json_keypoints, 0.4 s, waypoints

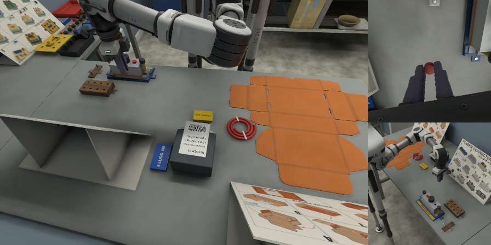R 519 -339 139, 0 0 -100, -99 -16 0, 16. Base. Camera 996 -5 524, -57 -16 -81, -18 98 -7
{"arm": {"points": [518.5, -338.5, 258.6, 536.2, -336.0, 138.6, 501.1, -341.6, 138.5]}, "base": [0.0, 0.0, 0.000]}

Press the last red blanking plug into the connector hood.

{"arm": {"points": [409.5, -430.1, 258.8, 419.5, -430.8, 138.8, 399.5, -430.8, 138.8]}, "base": [-0.1, 0.0, 0.000]}
